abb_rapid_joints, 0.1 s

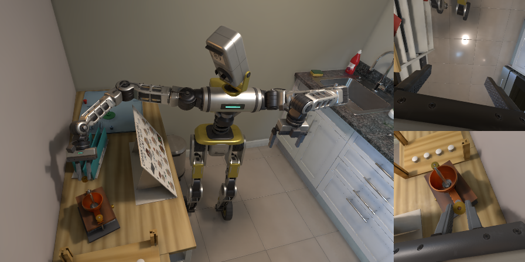R joints 65 101 -75 71 -54 54 -48, 382 -663 174, 61 8 -79, 12 -99 -1, 25. L joints 131 45 -101 108 -57 99 -117, 365 172 344, 0 0 -100, 0 100 0, 110. Torso joints 479. Base. Camera 1078 -326 1047, -74 13 -66, 9 99 8
T_ROB_R: MoveAbsJ [64.5,101.0,-74.8,70.6,-54.3,53.8,-47.9], vmax, fine, tool0;
T_ROB_R: g_MoveTo 24.6;
T_ROB_L: MoveAbsJ [131.2,44.7,-101.1,108.2,-56.8,98.5,-116.8], vmax, fine, tool0;
T_ROB_L: g_MoveTo 110.0;
Set_torso [479.1];
Set_base [0.0,0.0,0.0];

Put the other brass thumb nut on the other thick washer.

T_ROB_R: MoveAbsJ [65.1,99.3,-75.7,67.7,-51.3,56.7,-55.2], vmax, fine, tool0;
T_ROB_R: g_MoveTo 21.4;
